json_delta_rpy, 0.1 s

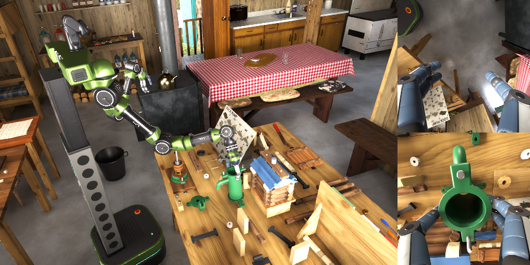R 530 -633 192, 2 -1 -100, 27 96 0, 66, tips 0 -42 145, 12 42 147, -12 42 147. L 526 366 374, 28 0 -96, 70 69 20, 82, tips 0 50 145, 12 -49 146, -12 -49 147. Base. Camera -209 -1513 1190, 44 72 -54, 83 -56 -7

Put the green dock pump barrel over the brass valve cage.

{"right": {"position": {"x": -1.7, "y": 13.9, "z": 20.4}, "rotation": {"roll": 0.1, "pitch": -0.4, "yaw": 2.9}, "grip": 0.40}, "left": {"position": {"x": -0.5, "y": 0.3, "z": 0.1}}}
